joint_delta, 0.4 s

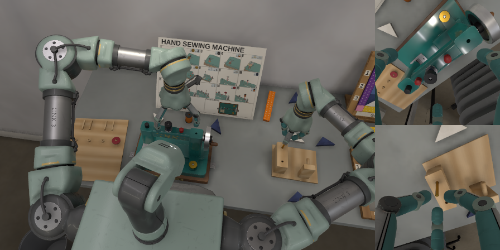R joints 92 61 -94 99 -123 107 -30, 485 -376 141, 0 0 -100, -82 -57 0, 22, tips 0 -19 146, 17 10 146, -16 9 146. L joints 115 17 -101 105 -98 97 -48, 431 19 255, 0 0 -100, -21 -98 0, 122, tips 0 69 147, 60 -35 147, -60 -35 147. Torso joints 406. Base. Camera -129 -91 1047, 56 7 -83, 14 -99 1

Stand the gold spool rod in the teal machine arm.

R468497500493499470510496t500504500i497498500m503498500 L473618437494462480438472t500490500i484509500m515509500 B500500500
